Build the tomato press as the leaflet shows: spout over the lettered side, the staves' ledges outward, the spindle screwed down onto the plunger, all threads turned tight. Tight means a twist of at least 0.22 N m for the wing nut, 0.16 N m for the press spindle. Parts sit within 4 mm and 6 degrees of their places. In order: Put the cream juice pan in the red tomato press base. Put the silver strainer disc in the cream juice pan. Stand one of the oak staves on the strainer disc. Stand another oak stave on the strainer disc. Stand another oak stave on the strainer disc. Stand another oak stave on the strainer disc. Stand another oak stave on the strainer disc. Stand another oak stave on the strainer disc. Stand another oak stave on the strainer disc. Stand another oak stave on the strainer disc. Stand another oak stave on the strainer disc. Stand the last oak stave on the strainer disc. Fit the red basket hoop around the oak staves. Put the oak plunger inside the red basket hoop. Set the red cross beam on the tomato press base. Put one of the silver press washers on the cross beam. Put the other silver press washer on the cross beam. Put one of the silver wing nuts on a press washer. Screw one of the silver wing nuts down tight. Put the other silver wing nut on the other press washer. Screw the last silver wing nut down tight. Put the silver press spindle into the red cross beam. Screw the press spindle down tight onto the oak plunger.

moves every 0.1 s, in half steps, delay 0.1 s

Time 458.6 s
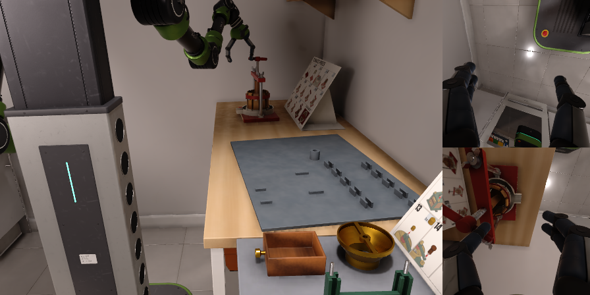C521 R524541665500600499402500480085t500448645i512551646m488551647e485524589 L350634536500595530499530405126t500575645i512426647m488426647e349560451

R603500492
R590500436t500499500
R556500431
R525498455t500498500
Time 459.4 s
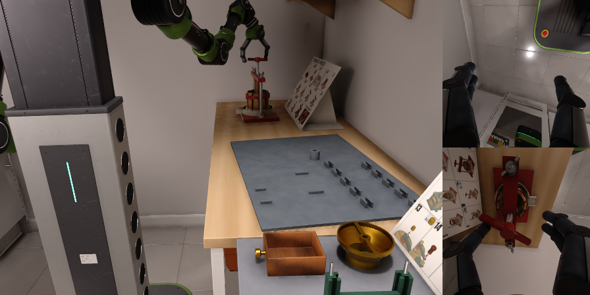C521 R540542660500600500402500480086t500447645i512551646m488551647e493525585 L350634536500595530499530405126t500575645i512426647m488426647e349559451

hold
hold
R499498498t500501500
hold
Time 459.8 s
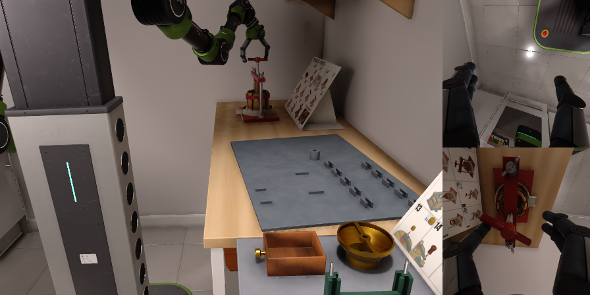C521 R541541659500600500402500480086t500447645i512551646m488551647e493525585 L350634535500595530499530405126t500575645i512426647m488426647e349559451

hold
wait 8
R492498482
R486498467
R485500463
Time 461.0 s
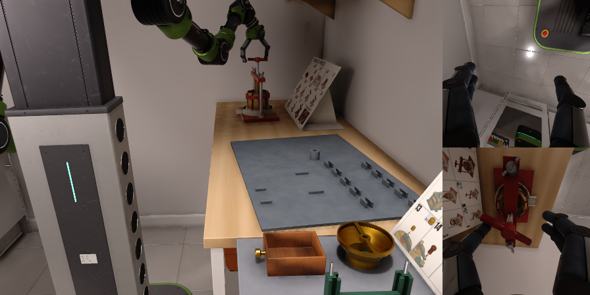C521 R540541658500600500402500479087t500447645i512551646m488551647e493527584 L350634536500595530499530405126t500575645i512426647m488426647e349559451

R485498469t500502501
hold
R494498485t500505501
Rt500507501
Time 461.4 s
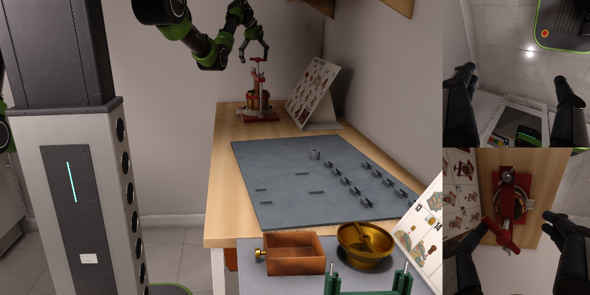C521 R539542655500600500402500479091t500443645i512551646m488551647e492531583 L350634536500595530499530405126t500575645i512426647m488426647e349559451

Rt500508501
Rt500509500
Rt500510500
Rt500510500
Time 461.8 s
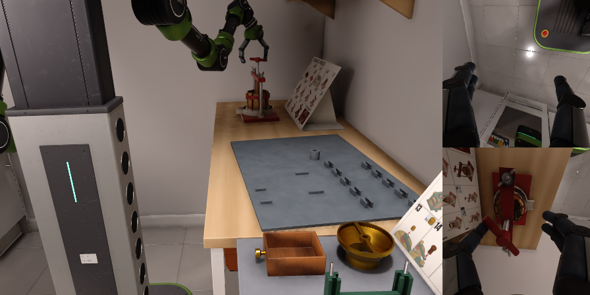C521 R539542655500600500402500478089t500445645i512551646m488551647e492531583 L350634536500595530499530405126t500575645i512426647m488426647e349559451

hold
Rt500509500
hold
Rt500509501
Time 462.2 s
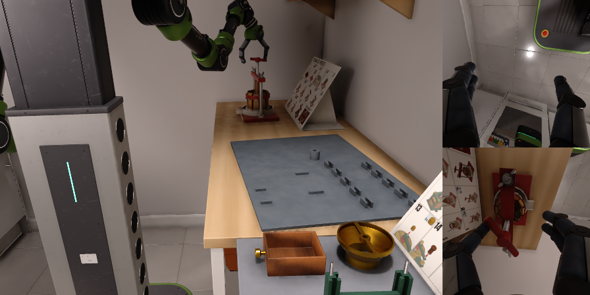C521 R539542655500600500402500479087t500447645i512551646m488551647e492531583 L350634536500595530499530405126t500575645i512426647m488426647e349559451

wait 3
Rt500509501
hold
Rt500510500
hold
hold
R497496503
R501490513
R501478528
R492464538
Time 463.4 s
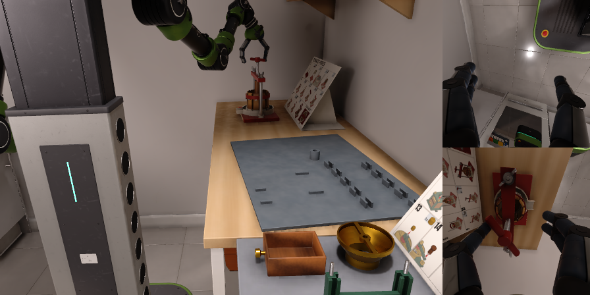C521 R540541655500600500402500479084t500450645i512551646m488551647e493529583 L350634536500595530499530405126t500575645i512426647m488426647e349559451

R462452538t500503501
R427446526t500495500
R384444514t500492500
R358444503
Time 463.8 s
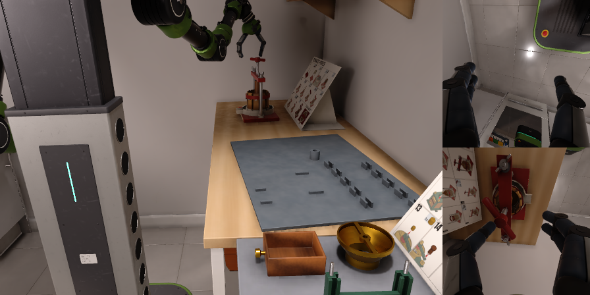C521 R532534662499600500402499480080t500454646i512551646m488551647e488521589 L350634536500595530499530405126t500575645i512426647m488426647e349559451

R345448498
R351454495
R379464496t500499500
R414474497
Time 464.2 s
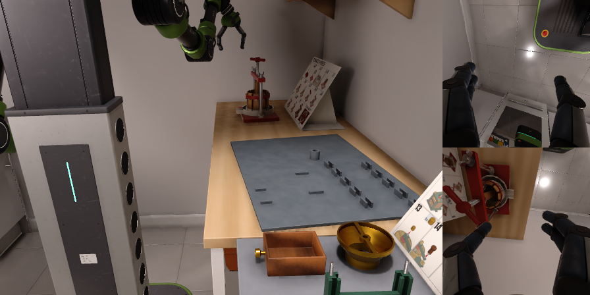C521 R507525662500600500402500480085t500449646i512551646m488551647e475522592 L350634535500595530499530405126t500575645i512426647m488426647e349559451

R454484498
hold
hold
hold
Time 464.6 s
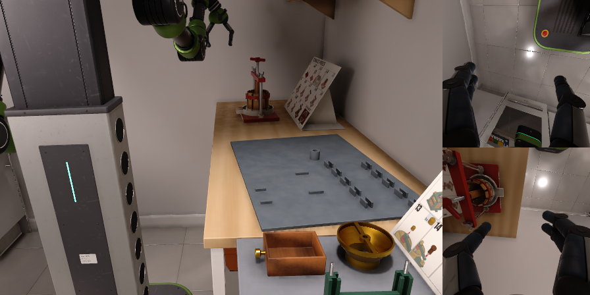C521 R499523662500600500402500480085t500448646i512551646m488551647e472522593 L350634536500595530499530405126t500575645i512426647m488426647e349559451

hold
hold
hold
hold
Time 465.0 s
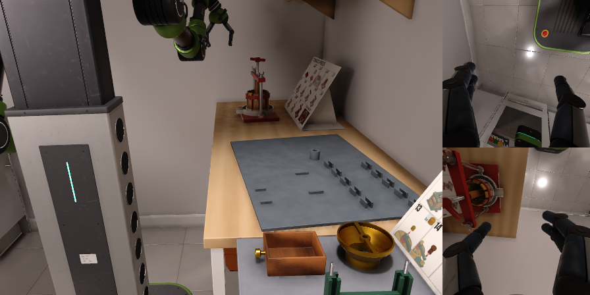C521 R499523662500600500402500480085t500448646i512551646m488551647e472522593 L350634536500595530499530405126t500575645i512426647m488426647e349559451

hold
hold
hold
hold
